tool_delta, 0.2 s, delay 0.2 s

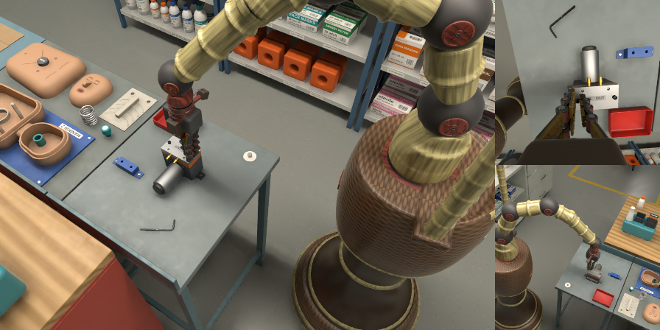R -171 900 696, -1 100 0, -82 -1 57, 8. Base. Camera 1017, 0 81 58, 100 1 0

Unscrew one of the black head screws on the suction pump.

R497494500501500396498 B500500500
